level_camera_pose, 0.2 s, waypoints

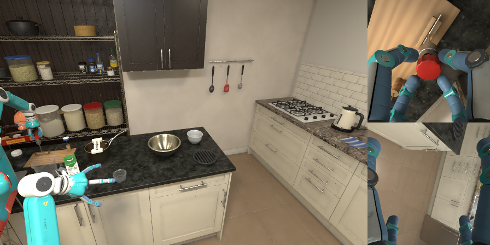R -321 543 549, 46 61 64, 87 -45 -19, 126, tips 0 -73 123, 72 0 123, 0 72 123, -72 0 123. L -1063 718 1195, 1 100 -8, -100 1 -2, 36, tips 0 25 123, 25 0 123, 0 -25 123, -25 0 123. Base. Camera 886, 1 44 90, 100 -1 0
R420636387546561564587455481126t500500500i500500500m500500500r500500500 L234679549501600492400501498036t500500500i500500500m500500500r500500500 B500500500

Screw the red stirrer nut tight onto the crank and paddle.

L234680549501600491414496449036
